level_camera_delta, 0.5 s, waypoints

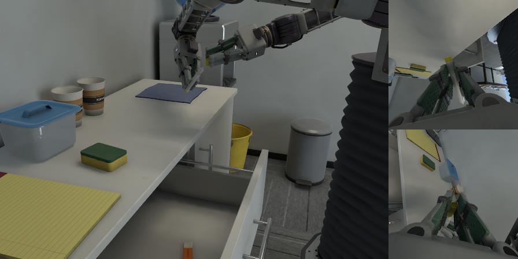R 58 176 1011, -92 32 -22, -38 -67 64, 14. L -7 273 1101, 10 62 -78, 90 27 33, 14. Camera 1122, 1 37 93, 100 -2 0

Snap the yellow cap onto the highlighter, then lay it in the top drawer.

R500500500500500500486 L500500500500500500486
